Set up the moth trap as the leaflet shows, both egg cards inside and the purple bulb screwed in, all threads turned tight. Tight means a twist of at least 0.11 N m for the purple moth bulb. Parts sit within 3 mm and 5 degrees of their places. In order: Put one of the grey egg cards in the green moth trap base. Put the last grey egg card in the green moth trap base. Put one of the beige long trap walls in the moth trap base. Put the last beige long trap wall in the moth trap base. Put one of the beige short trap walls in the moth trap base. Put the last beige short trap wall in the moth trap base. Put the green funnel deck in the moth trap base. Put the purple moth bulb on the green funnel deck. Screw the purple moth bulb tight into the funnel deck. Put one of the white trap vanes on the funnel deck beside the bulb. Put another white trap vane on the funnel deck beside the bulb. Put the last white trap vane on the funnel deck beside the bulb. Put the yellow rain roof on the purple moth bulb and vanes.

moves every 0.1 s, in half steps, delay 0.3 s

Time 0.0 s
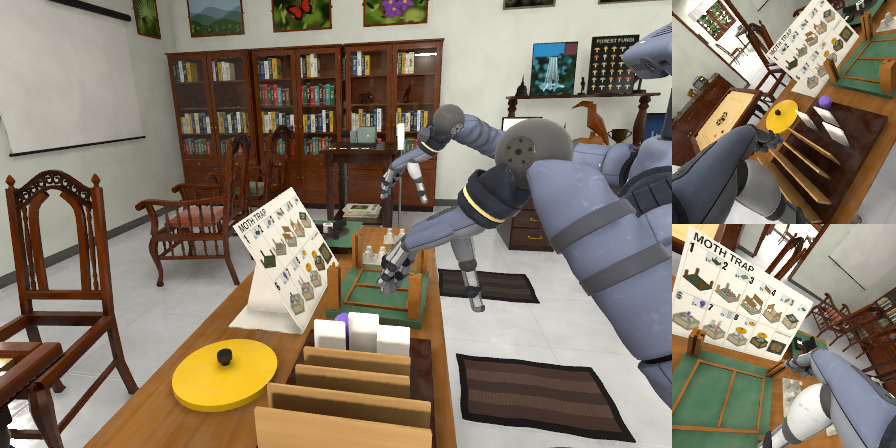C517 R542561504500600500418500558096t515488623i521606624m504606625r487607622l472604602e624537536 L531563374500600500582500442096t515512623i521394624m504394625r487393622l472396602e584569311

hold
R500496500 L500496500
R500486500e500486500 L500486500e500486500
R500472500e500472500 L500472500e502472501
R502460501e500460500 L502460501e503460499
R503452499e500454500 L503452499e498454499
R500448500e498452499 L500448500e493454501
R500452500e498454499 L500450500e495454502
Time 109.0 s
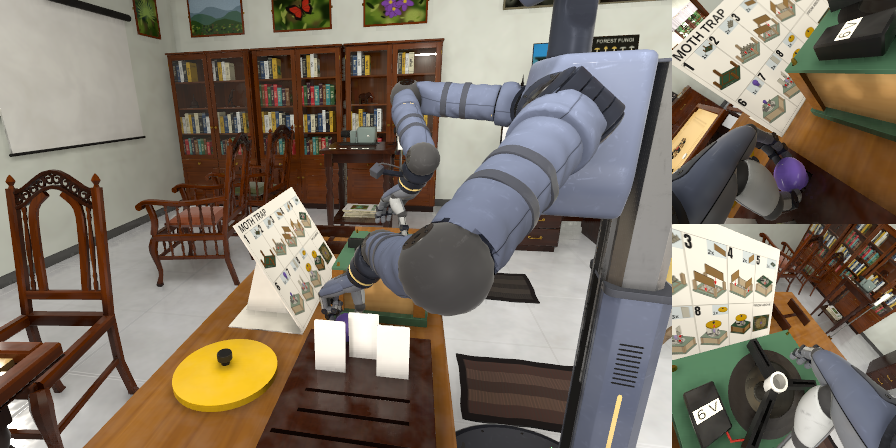C517 R532580492495600499470500595096t514473614i521621615m504622616r488622612l472616594e549499540 L501614439500600500575500434037t515481624i524428626m506430625r490460562l479460556e526542345

R517488560 L503452504t500487498m500507498r500499497l500499498
R527484583 L505434507
R531484597 L512420525499496502500e479482513
R531482602 L518412542499490502500r500499498l500499498e467492534
R530482603 L523408549498488499500e460498548
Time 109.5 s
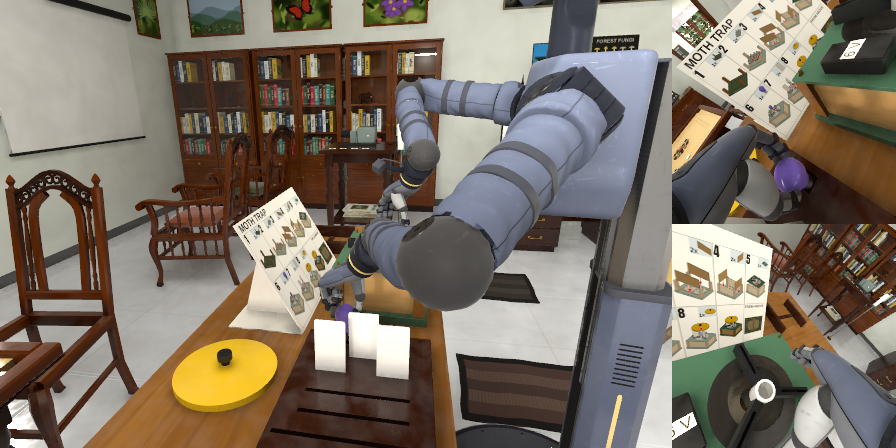C517 R535578502495600499470500595096t514473614i521621615m504622616r488622612l472615594e553497546 L501606439500600501576500434037t515481624i524429626m506430626r490459558l479460553e526540344

R532482604 L525408550498490499500e456500558
R532482602 L525410550500490500500t501487498r499499499e455498569
R532480600e637512566 L526414553500488500500e453496581
R532480600e648538559 L530430562500486500500e453502602
R531482602e654552544 L535452574500484500500e461510625
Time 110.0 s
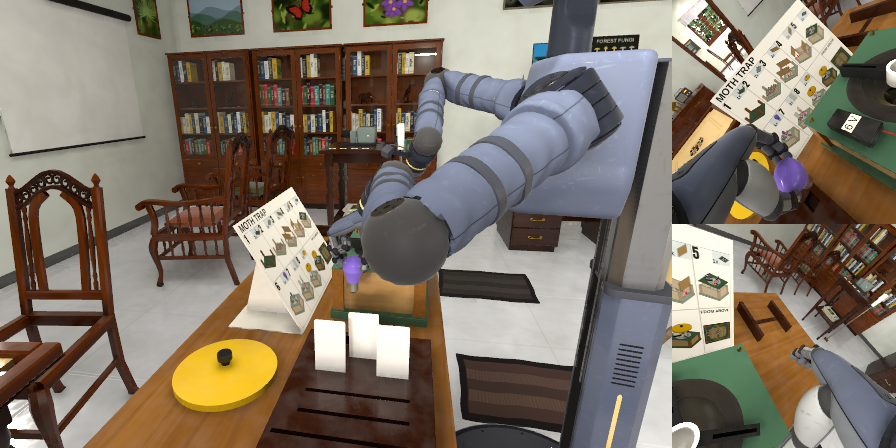C517 R543574530495600498470500595096t514473614i521621615m504622616r488622612l472615594e579490569 L506582451500600500581500441037t515481624i524429626m506430626r490458556l478459551e517537353

R532484604e650550526 L539478586498482499500e471518639
R532484604 L544494595498480499500e485522647
R530482599 L545500596500480500500e495506646
R528482591 L545502591500480500500e496474635
R522488567 L542504585502480501500e499450623
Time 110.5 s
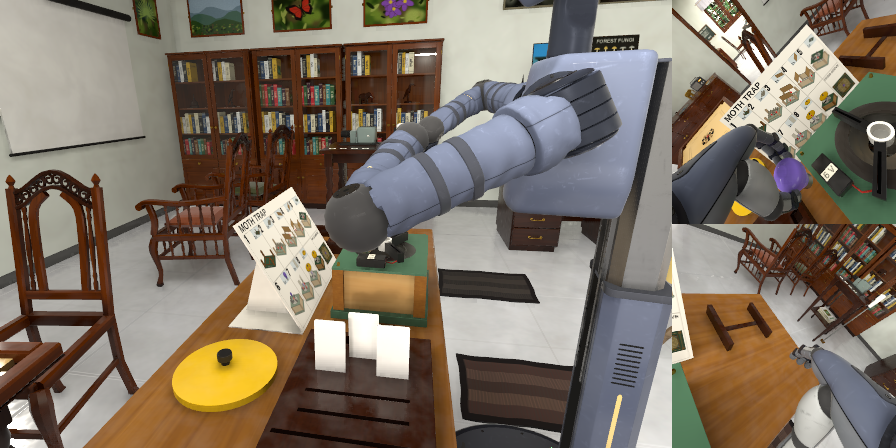C517 R552569558496600498470501595096t514473614i521621615m504622616r488622612l472615594e619499583 L516569470500600500589500454037t515481624i524429626m506430626r490458556l478459551e506539383

R514492542 L538506580502482501500e504440609
R504496518 L531506568500484500500e511444595
R500498504 L526504556500488500500e513450576
L520504538500492500500t502487498i499506498r500499500e512464552
L511502522e509480530
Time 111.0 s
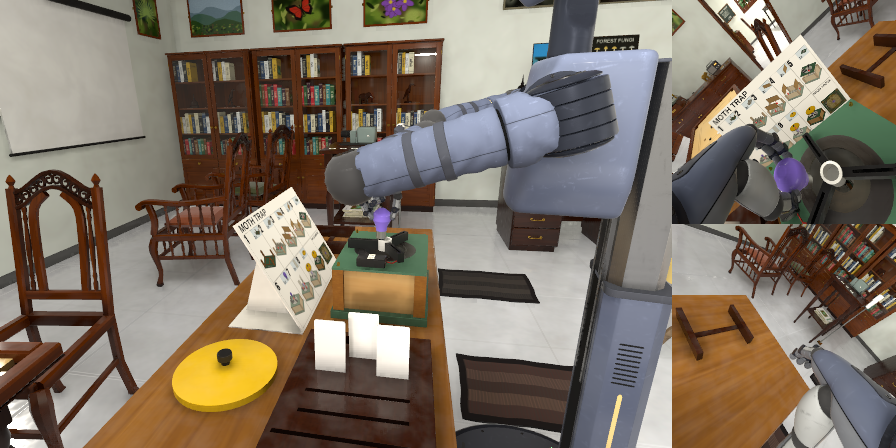C517 R557565577496600498470500595096t514473614i521621615m504622615r488622612l472615594e642506581 L527570494499600500596501471037t515481624i524429626m506430626r490458556l478459551e505532418

L504500509501498498500e503492511
hold
hold
hold
L500500500
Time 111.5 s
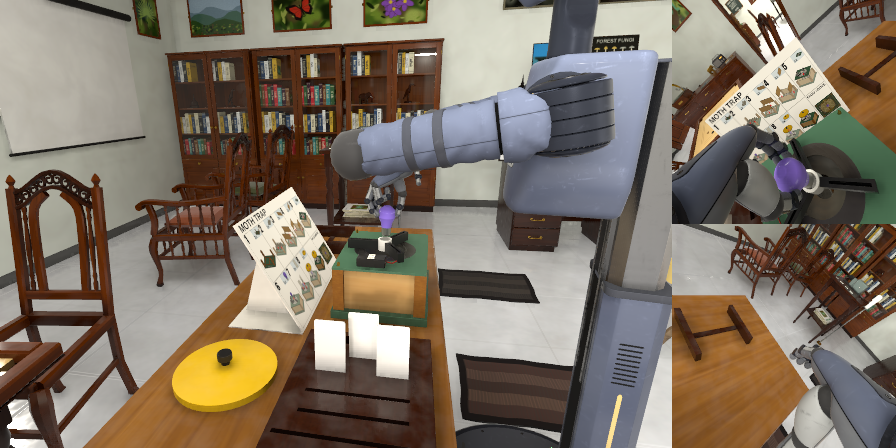C517 R557565577495600499470500595096t514473614i521621615m504622615r488622612l472615594e643506581 L531570502500600500597500477037t516481624i524429625m506431626r490457556l478459551e508523431

L499502502
L497504501499500497500e499486502
L496506500497500496500e497482501
R500500500 L494508499496500495500e495482497
L496510500497500496500
L498508499
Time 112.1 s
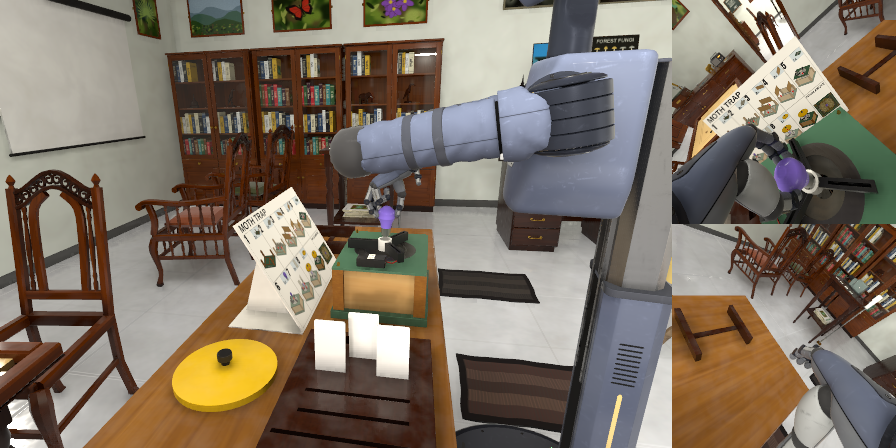C517 R557565577495600499470500595096t514473614i521621615m504622615r488622612l472615594e643506581 L530571502501600499597499477037t516481624i524429625m506431626r490457556l478459551e507522431

L501508498
L500508500
L500510500
L500510500
L500508500
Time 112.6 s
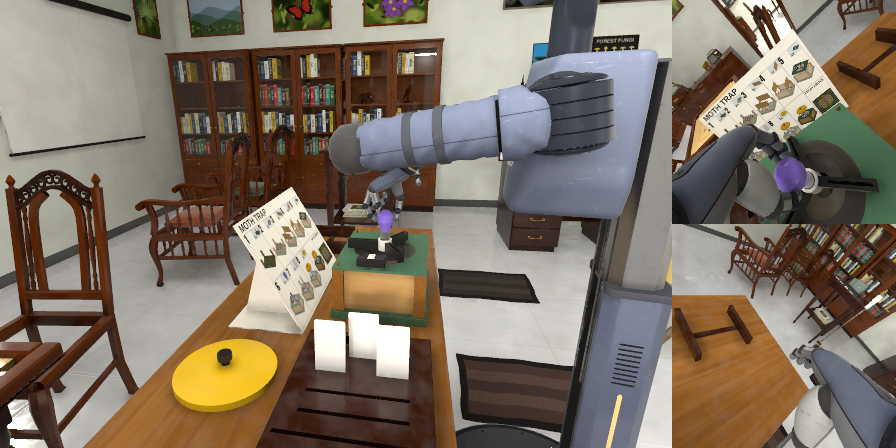C517 R557565577495600499470500595096t514473614i521621615m504622615r488622612l472615594e643506581 L529574502503600498597497477037t516481624i524429625m506431626r490457556l478459551e507521430

L500506500
hold
hold
L503502499501514503500t501484498i499507499m500508498
L504502500504532505500t501484497m500508497
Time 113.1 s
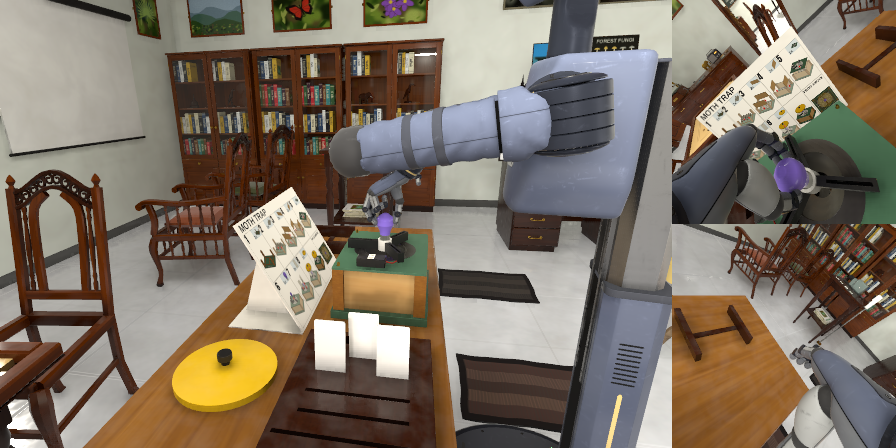C517 R557565577495600499470500595096t514473614i521621615m504622615r488622612l472615594e643506581 L529576502503600498597497477037t516481624i524430625m506431626r490457556l478459551e507522430

L503502499505560503500e478480453
L502502501502588501500i499508498
L502502501500600500500m500509497e471472420
L503502499500602500500
L503502499501602498500e484468434
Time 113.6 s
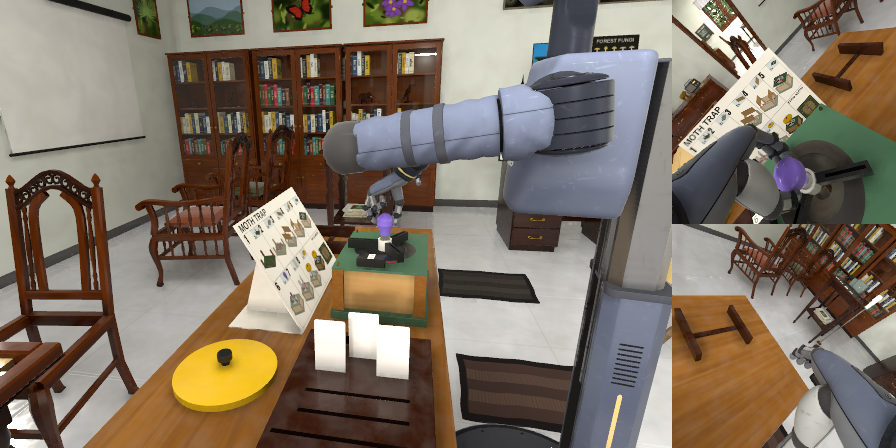C517 R557565577495600499470500595096t514473614i521621615m504622615r488622612l472615594e643506581 L530576502500600500584500446036t515480624i524429625m506430626r490457556l478459551e505520425

L504504500501598498500e488450455
L504502497501584498500
Re500502500 L504502497501570498500e498462492
L501502498501562498500
L501502498501562498500
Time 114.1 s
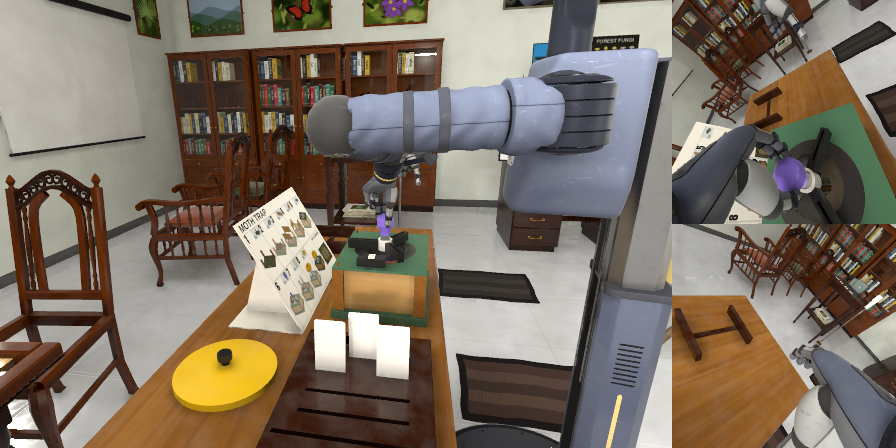C517 R557565577495600499470500595096t514473614i521621615m504622615r488622612l472615594e643506581 L530576503499600499508499400036t515480624i524429625m506430626r490457556l478459551e499510408

L503502499501564498500e500546500
L503502499501564498500e504580502
L501502498501570498500e511592517
L502502496500586500500
L502502496500598500500
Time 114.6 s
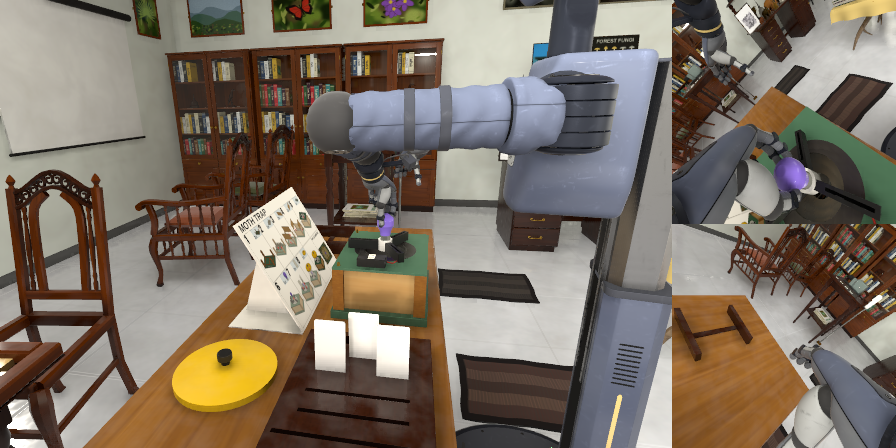C517 R557565577495600499470500595096t514473614i521621615m504622615r488622612l472615594e643506581 L530576503499600499450499414036t515480624i524429625m506430626r490457556l478459551e499509408

L502502496498602499500
L502502496498602499500
L502502496500602500500e536490593
L500502496500602500500
L500502496499604502500
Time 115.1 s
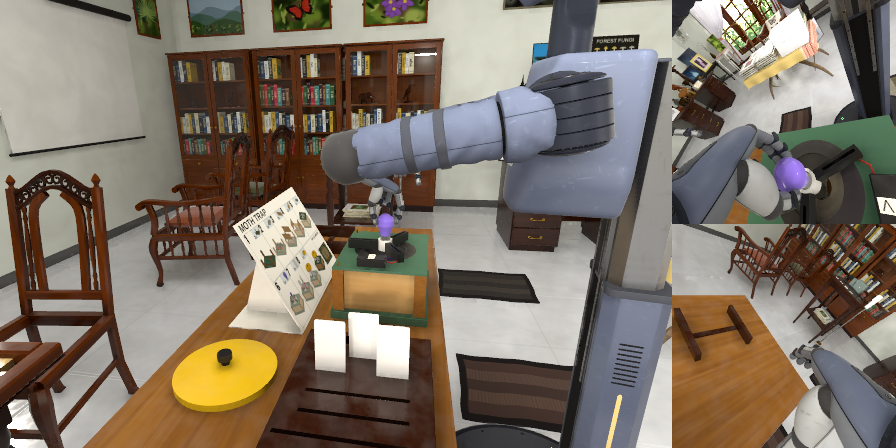C517 R557565577495600499470500595096t514473614i521621615m504622615r488622612l472615594e643506581 L530576503500600500402500481036t515480624i524429625m506430626r490457556l478459551e504523421

L499502497499602502500e545480575
L497502496499602502500
L497502496499602502500
L496502498499602502500e530476541
L496502498499582502500t501491499i499504499m500505498
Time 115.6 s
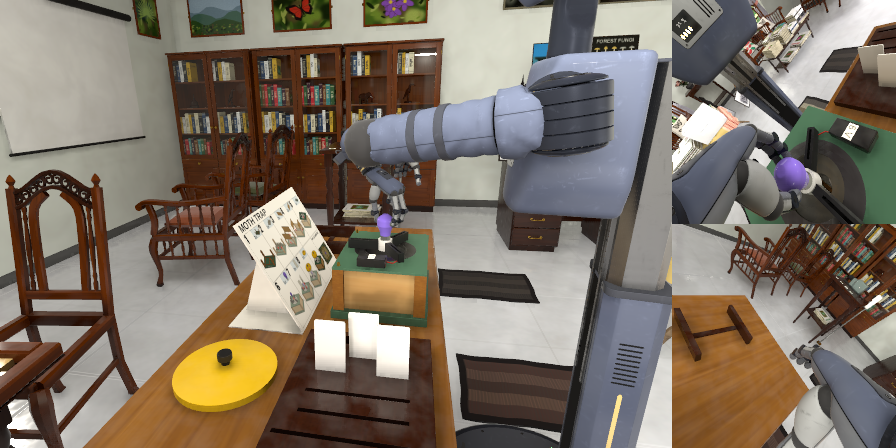C517 R557565577495600499470500595096t514473614i521621615m504622615r488622612l472615594e643506581 L531576502500600501428499569036t515481624i524429625m506430626r490457556l478459551e514520443

L498502499499542502500t500499500i500501500m500501500
L498502499t500501500i500499500m500499500
Lt500502500i500497500m500497500
Lt500503500i500496500m500496500
Lt500505500i500494500m500491500r500501502l500501501
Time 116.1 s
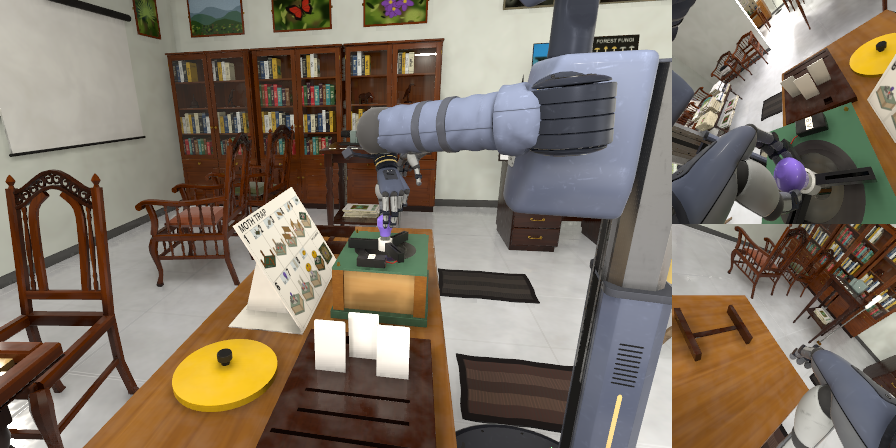C517 R557565577495600499470500595096t514473614i521621615m504622615r488622612l472615594e643506581 L531576502500600501487499599038t515482624i524429625m506430626r490457556l478459551e520515452

Li500495500m500493500r500502504l500501503
Lt500501500r500503505
Lt500499500r500501506l501501505
Li500499500
L500498500500494500500t500499500r500500504l500500503
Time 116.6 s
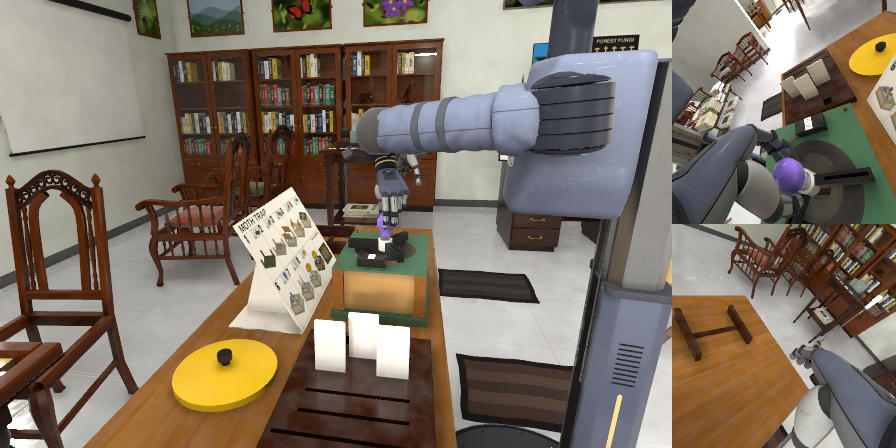C517 R557565577495600499470500595096t514473614i521621615m504622615r488622612l472615594e643506581 L530577502500600500487500599051t515487624i524422625m506421626r490459559l478460553e520515452

L500498500500482500500l500500502
L500500500500458500500
L500500500500426500500r500500501e486516481
L498500499500404500500l501500501
L498500499501396498500e462518449
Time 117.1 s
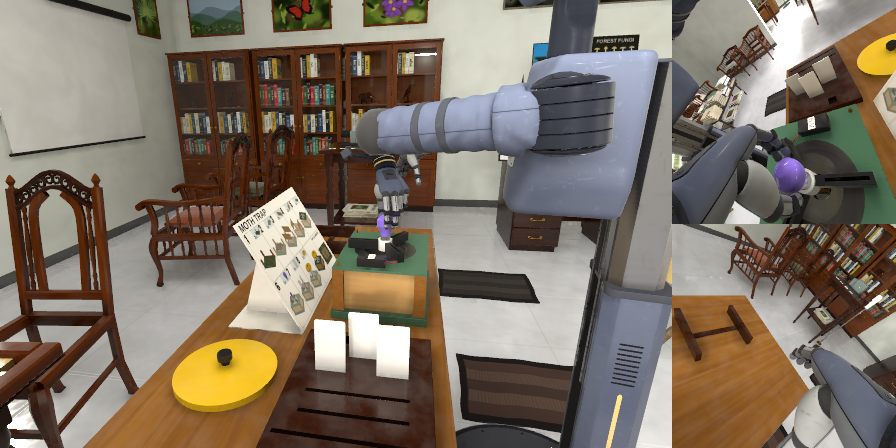C517 R557565577495600499470500595096t514473614i521621615m504622615r488622612l472615594e643506581 L530576502500600500477500597051t515486624i524421625m506420626r490460565l478460558e520516452

L498500499501394498500
L500500500500394500500
L500500500500394500500e454516413
L500498500503394499500
L498498499503396499500e461506401
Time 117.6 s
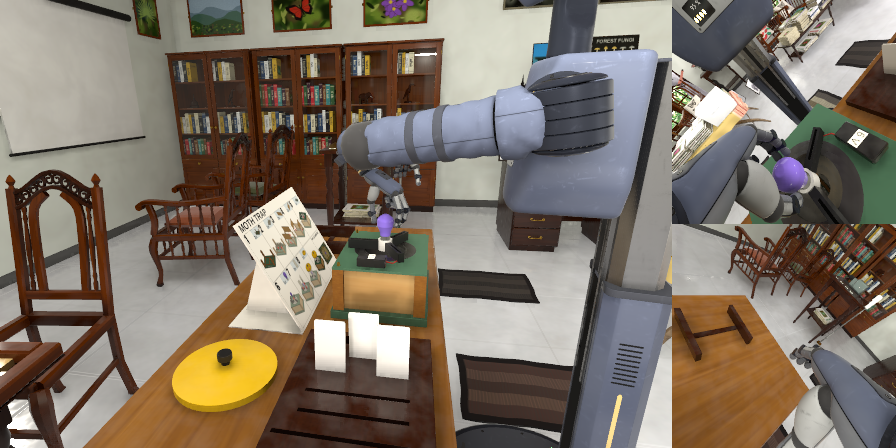C517 R557565577496600498470500595096t514473614i521621615m504622615r488622612l472615594e643506581 L530577502499600500409499540051t515486624i524421625m506420626r490460566l479460559e513521441

L499498497503396499500
L499498497502400501500
L501498498503408499500e482476433
L502498501503416499500
L502498501500422500500
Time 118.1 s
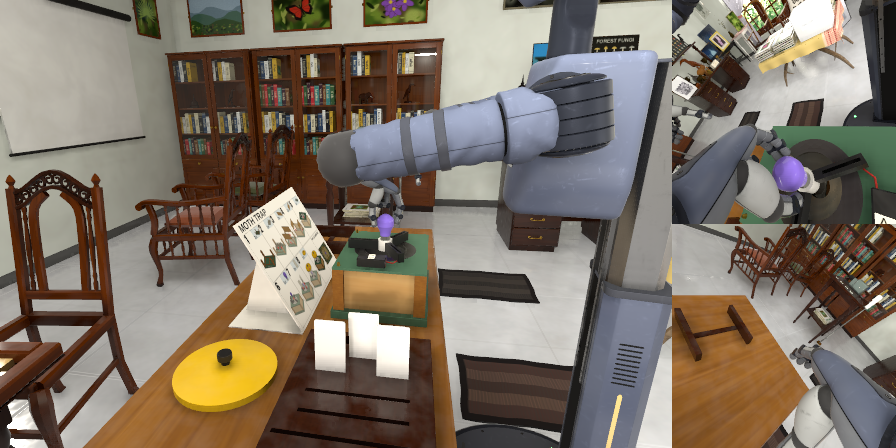C517 R557565577496600498470500595096t514473614i521621615m504622615r488622612l472615594e643506581 L530577502499600499416499446051t515486624i524421625m506420626r490460566l479460559e502523416

L503500499500426500500e495478481
L501500498500428500500
L501500498500424500500
L500500500500420500500
L500500500502416501500
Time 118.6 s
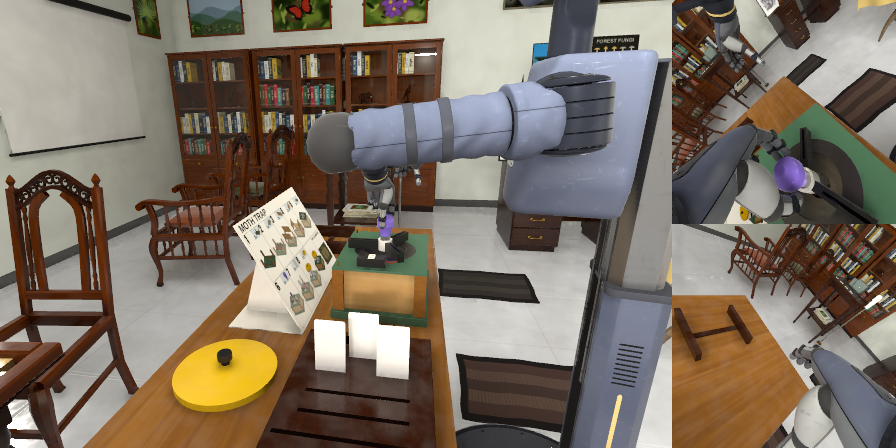C517 R557565577496600499470500595096t514473614i521621615m504622615r488622612l472615594e643506581 L530577502500600499476499403051t515486624i524421625m506420626r490460566l479460559e499516405

L500498500502406501500
L502498501500396500500
L502500501500394500500
L502502501497394501500e537534591
L502500501497394501500e541516596
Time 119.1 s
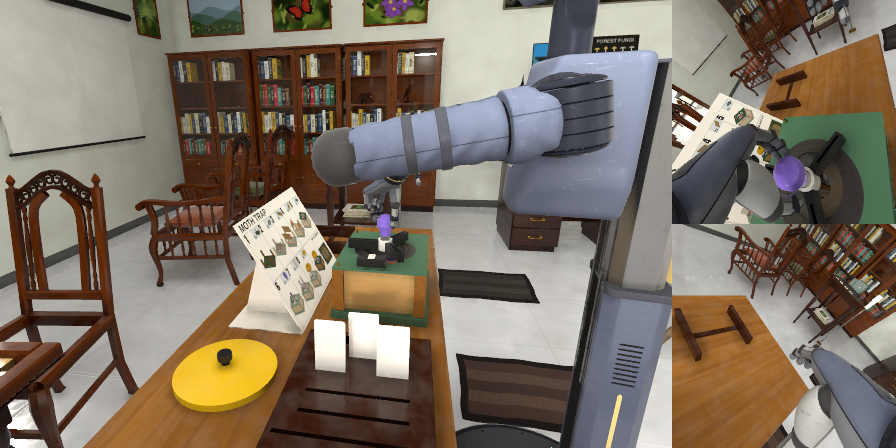C517 R557565577496600499470500595096t514473614i521621615m504622615r488622612l472615594e643506581 L530576502501600500554500416051t515486624i524421625m506420626r490460566l479460559e501522409

L503500499497394501500e542496594
L503500499497394501500e538464589
L500500500496394500500t500495500i500505500m500506499e534432583
L500500500496394500500e536424575
L501498498497410501500t500495500i500505500m500505500e532446554
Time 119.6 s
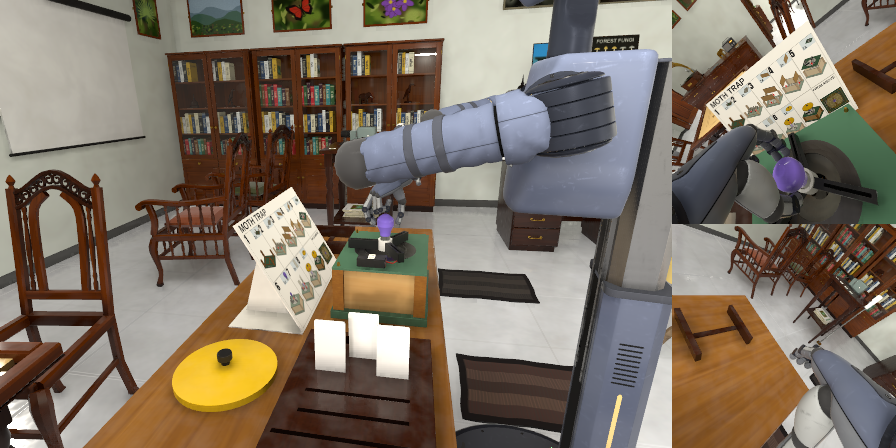C517 R557565577496600499470500595096t514473614i521621615m504622615r488622612l472615594e643506581 L530576502501600501600499499051t515486624i524421625m506420626r490460566l479460559e510528432

L501496498498450499500t500496500i500504500m500504500
Lt500496500i500504500m500505500
L501500498t500499500i500501500m500500499
Lt500495499i499501500m500502499
Lt501489498i499503499m500504499r500500497l500500498
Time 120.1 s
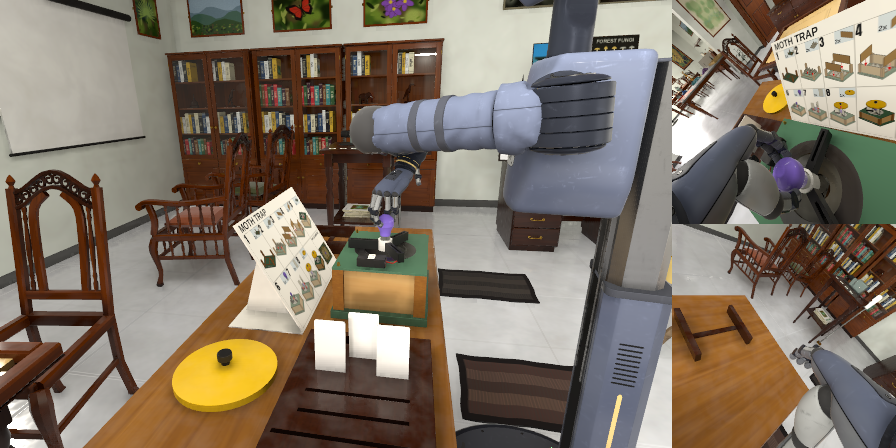C517 R557565577495600499470500595096t514473614i521621615m504622615r488622612l472615594e643506581 L530576502500600500576500566039t515481624i524427625m506426625r490460566l479460559e517514448

Lt501485497i499506499m500507499
Lt501487498i499507499r500500497l501500497
Lt500487497i499508499m500508498r500500497
Ll501499498
Lt500486497r500500497l500500498
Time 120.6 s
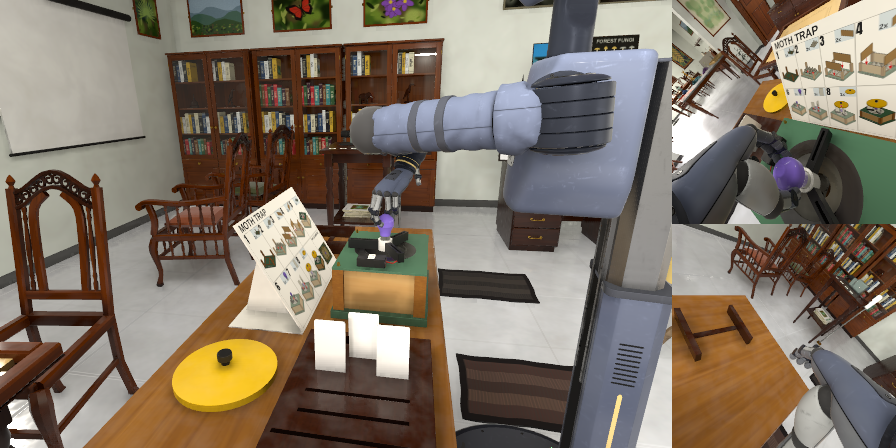C517 R557565577495600499470500595096t514473614i521621615m504622615r488622612l472615594e643506581 L530576502500600500576500565037t515479624i524427625m506427625r490460563l479460557e517515448

Ll500500498
Lr500499497l500500498
L501500498500506500500
L501500498500518500500r500499498l500499498
L501500498500538500500e488506484
L501502498500570500500r500499498e477522467
L501502498500592500500e465526447
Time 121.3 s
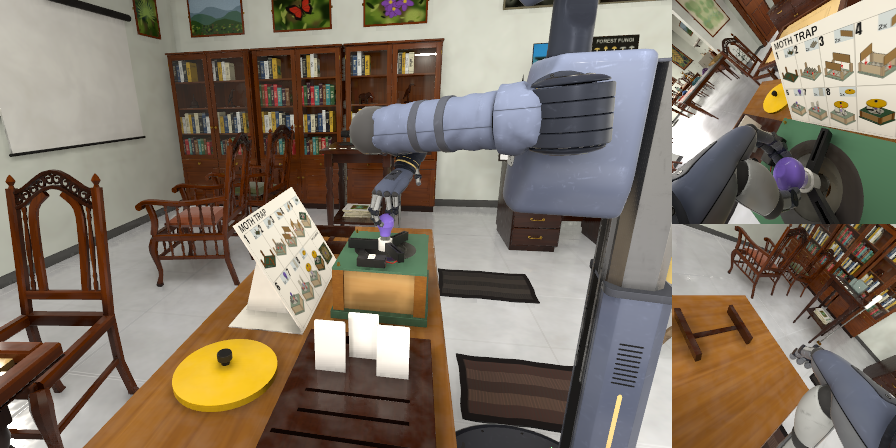C517 R557565577495600499470500595096t514473614i521621615m504622615r488622612l472615594e643506581 L530576502500600500576500565036t515479624i524428625m507428625r490459559l479460553e517514448

L503502499502600501500e462526436
L503502499502602501500e458524422
L501500498500604500500
L501502498500604500500
L502502496501602498500e464468412
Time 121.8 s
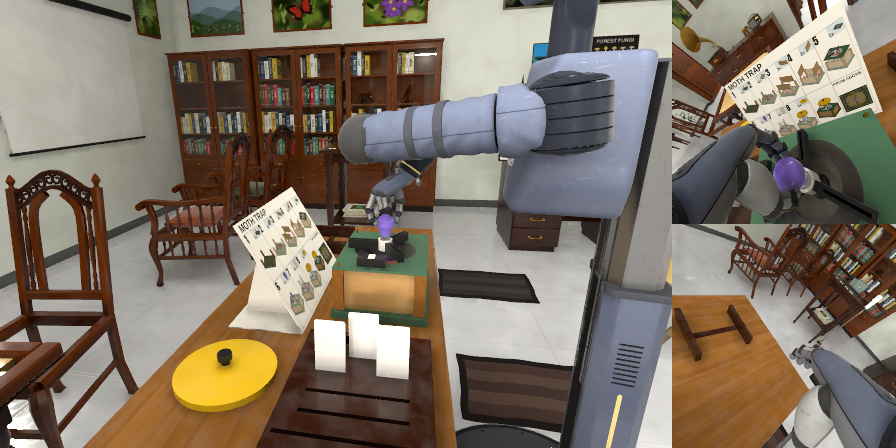C517 R557565577495600498470500595096t514473614i521621615m504622615r488622612l472615594e643506581 L530576502500600500600500503036t515479624i524428625m507428625r490458556l478459551e510519438

L502502496501602498500
L502502496501604498500
L502502496501600498500e487466440
L502502496501586498500
L500502496501574498500
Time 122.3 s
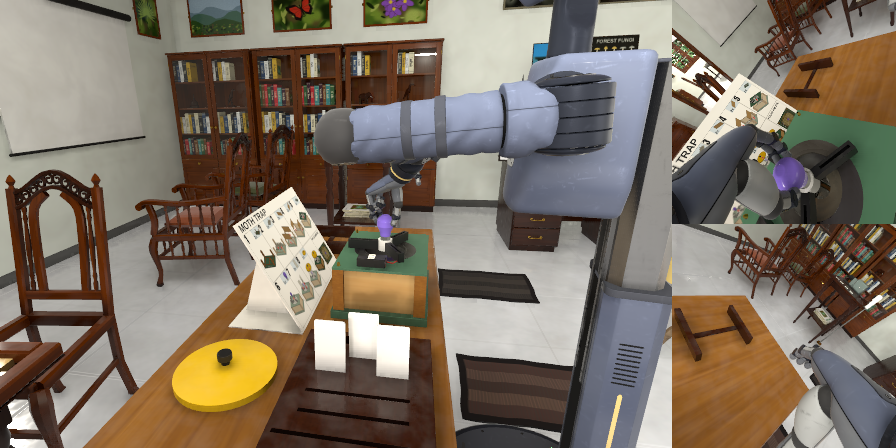C517 R557565577495600498470500595096t514473614i521621615m504622615r488622612l472615594e643506581 L530576502500600500560500420036t515479624i524428625m506427625r490458556l478459551e501514415

L500502496500568500500
L499502497500564500500
L499502497499562497500e499520502
L499500497499562497500e501566498
L499500497500568500500e506596506
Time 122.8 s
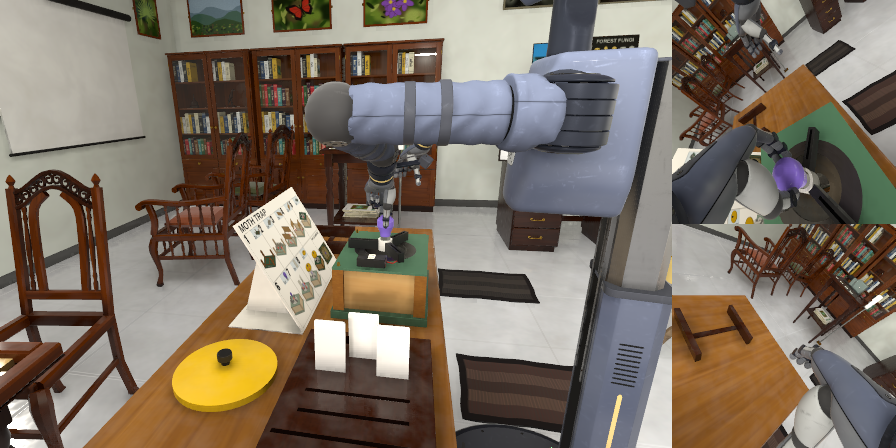C517 R557565577495600499470500595096t514473614i521621615m504622615r488622612l472615594e643505581 L530576502499600500485500401036t514478624i524428625m506427625r490458556l478459551e499504407

L499502497500576500500e513590526
L499502497500586500500t503487498r499499499l500499499
L498502499500596500500
L498502499500602500500
L498502499499602502500
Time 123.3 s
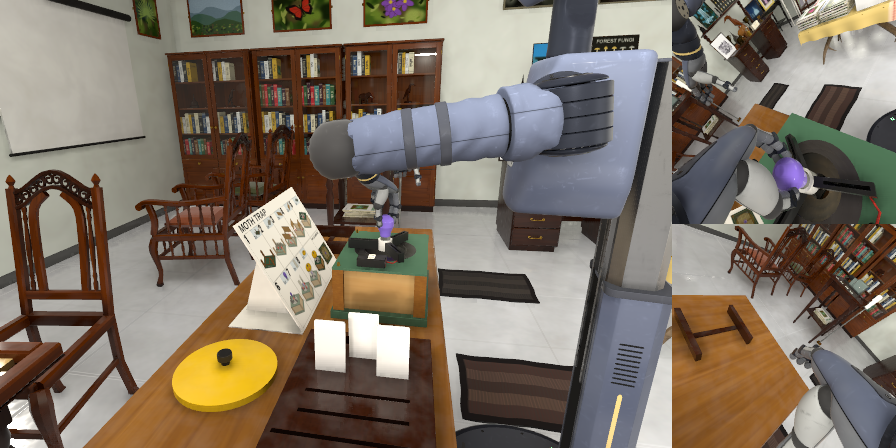C517 R557566577496600499470500595096t514473614i521621615m504622615r488622612l472615594e643506581 L530576502500600500429500429036t514478624i524428625m506427625r490458556l478459551e500520409

L498502499499602502500e538484596
L499502497499602502500
L500502500499602502500
L500502500499602502500e546480574
L498502499499602502500
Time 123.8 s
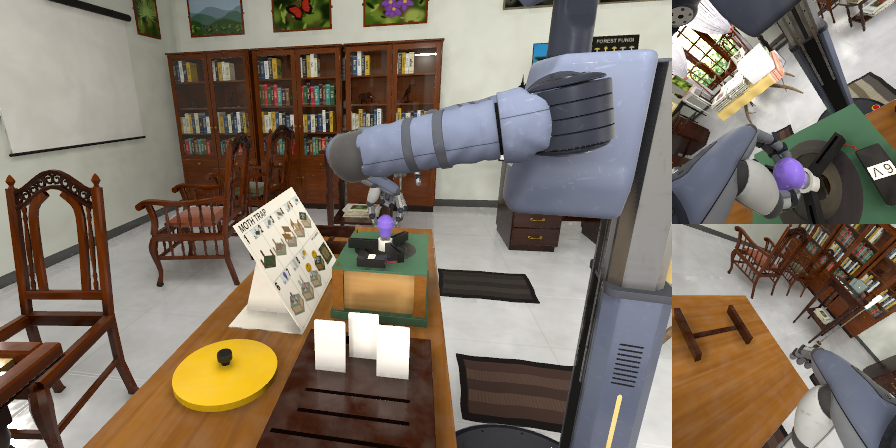C517 R557565577496600499470500595096t514473614i521621615m504622615r488622612l472615594e643506581 L530577502501600501401501515036t515479624i524428625m506428625r490457556l478458551e508523432

L498502499499602502500e536476547
L500500500499580502500t500493499i500503499m500503499
L500500500499538502500t499500500i500500501m500501500
Lt500502500i500499500m500499500
Lt500503500i500497500m500497500
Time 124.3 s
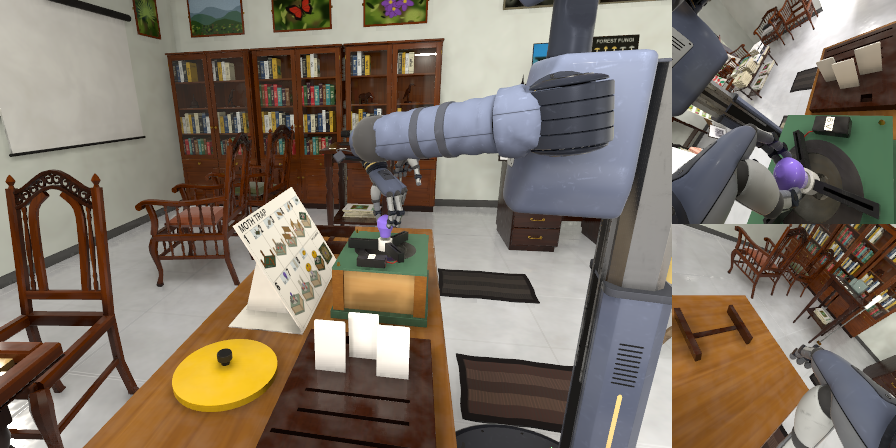C517 R557565577496600499470500595096t514473614i521621615m504622615r488622612l472615594e643506581 L530577502501600500447500585036t516479624i524428625m506428625r490457556l478458551e519518450

L498502499500500500500t500503500i500496500m500496500
Lt500505500i500494500m500494500r500501502l500501501
L500500500t500504500r500502506l501503503
Lt499502500r500501504l500501504
Lr500501503l501501503
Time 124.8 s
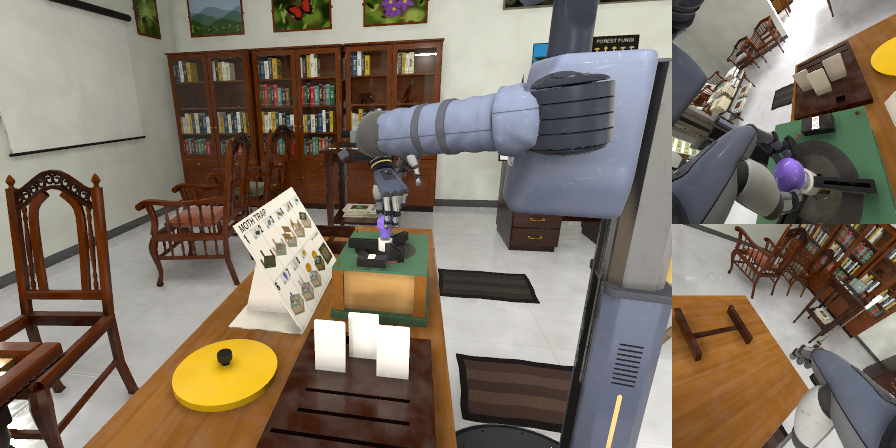C517 R557565577496600499470500595096t514473614i521621615m504622615r488622612l472615594e643506581 L530577502500600500471500596043t516483625i524425626m506425625r490457556l478458551e520517452

Lr500501505l501501506
L500500500500494500500
L500500500500480500500r500500504
L501500498502454501500
L499500497502424501500e474514465
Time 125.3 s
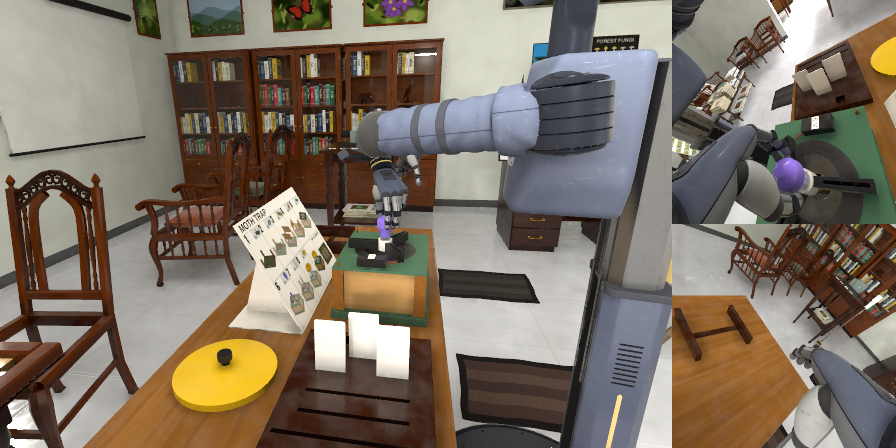C517 R557565577495600499470500595096t514473614i521621615m504622615r488622612l472615594e643506581 L530577502500600500471500596051t515486625i524421626m506421625r490460562l479461556e521517452

L497500496500406500500
L499500497501400498500e457518437
L499500497501398498500
L499498497500398500500
L501498498500398500500e457512408
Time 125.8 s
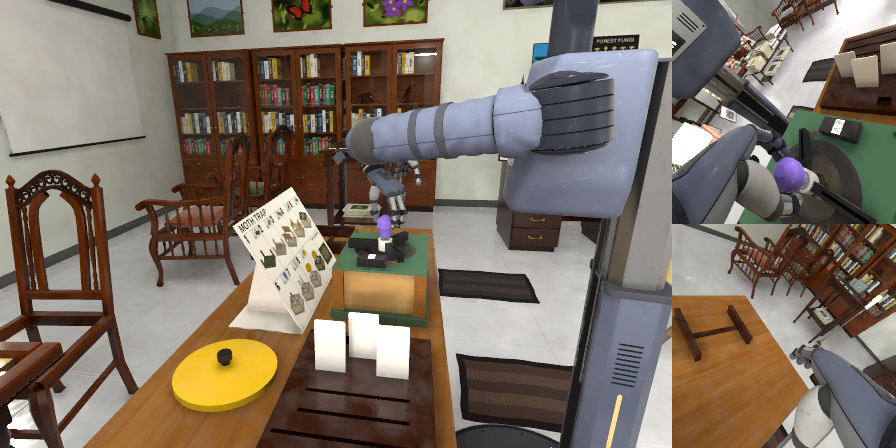C517 R557565577495600499470500595096t514473614i521621615m504622615r488622612l472615594e643506581 L530577502499600500427500568051t515486625i524421626m506421625r490460566l479461559e516520445

L501498498501398498500
L501500498503398499500
L501500498502398501500e473490408
L501500498503404499500
L501498498503414499500
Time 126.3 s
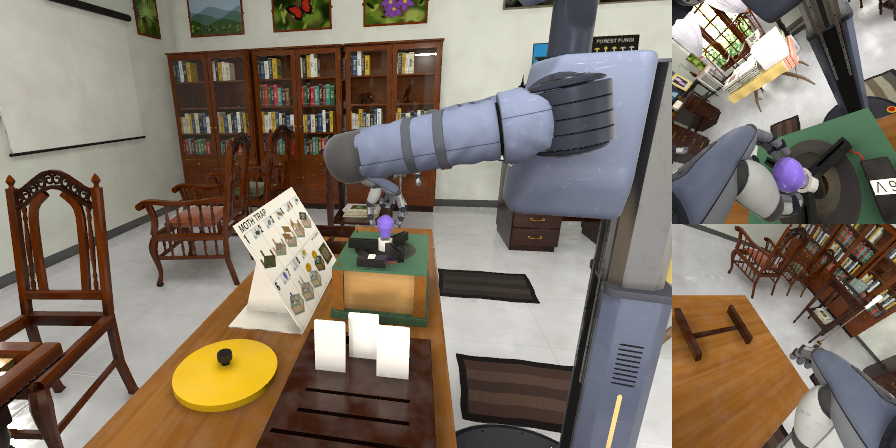C517 R557565577495600498470500595096t514473614i521621615m504622615r488622612l472615594e643506581 L530577502500600499402499479051t515486625i524421626m506421625r490460566l479461559e504524423

L503498499502422501500
L502500501500426500500
L502500501501428498500e501516482
L503500499500426500500e504538489
L501500498500420500500
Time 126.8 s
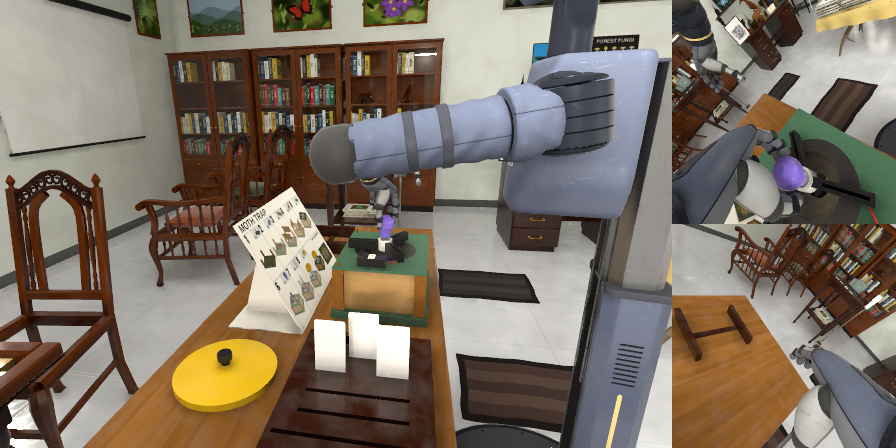C517 R557565577495600499470500595096t514473614i521621615m504622615r488622612l472615594e643506581 L530577502499600500452499412051t515486625i524421626m506421625r490460566l479461559e500519405

L501498503502414501500
L501500503500406500500
L501500503499400502500
L502500501499398502500
L502500501499398502500e535530590
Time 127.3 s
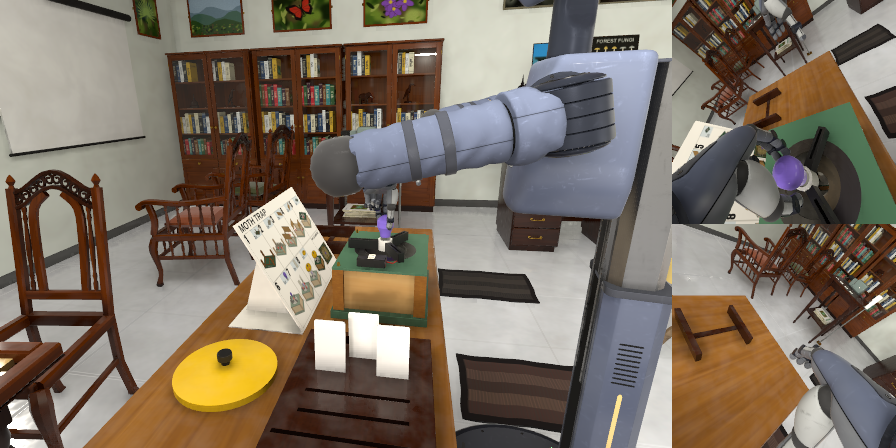C517 R557565577496600499470500595096t514473614i521621615m504622615r488622612l472615594e643506581 L530577502500600500523500403051t515486625i524421626m506421625r490460566l479461559e501525405

L500500500497398501500e536510595
L500500500497398501500e535486595
L502500501497398501500e531454593
L502500501496396500500t500498500i500502500m500502500e529420592
L500500500496396500500t500495500i500505500m500505500e529406580
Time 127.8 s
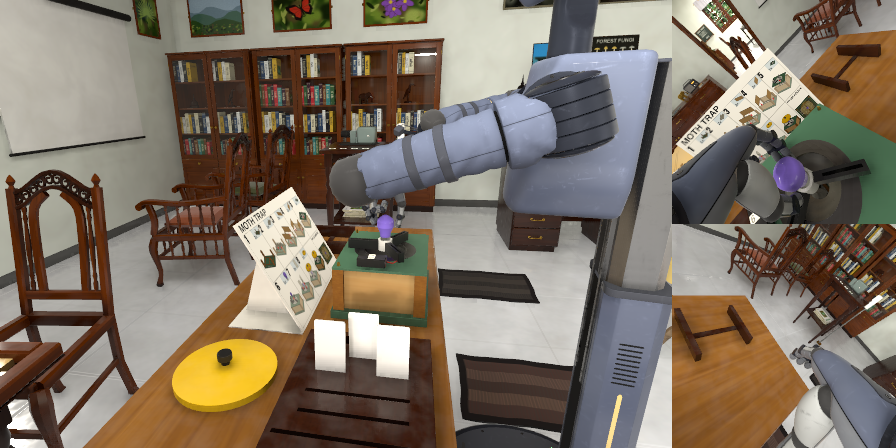C517 R557565577496600499470500595096t514473614i521621615m504622615r488622612l472615594e643506581 L530577502501600501593500462051t515486625i524421626m506421625r490460566l479461559e508534425

L499498497497398501500t500495500i500505500m500505500e531424563
L499496497497428501500t500495500i500506500m500505500e525456541
L501496498498470499500t500495500i500506500m500505500
Lt500495500i500506500m500505500
Lt500499499i499503499m500501499
